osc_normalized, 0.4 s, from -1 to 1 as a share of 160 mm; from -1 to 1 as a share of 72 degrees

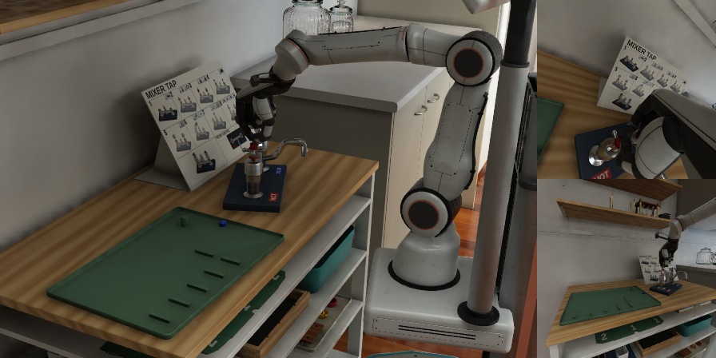R 517 -164 177, 0 0 -100, 78 -63 0, 0, tips 25 55 155, 26 75 158, 9 61 105, -14 57 94, -30 56 85. Base. Camera 106 1601 857, 19 -90 -40, -98 -21 1

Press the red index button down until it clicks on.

[-0.003, -0.001, -0.092, 0.000, 0.000, 0.000, 1.00, 0.000, 0.019, -0.017, 0.007, -0.029, -0.018, 0.003, -0.009, -0.030, 0.000, 0.001, -0.020, 0.005, 0.006, -0.026, 0.000, 0.000, 0.000]
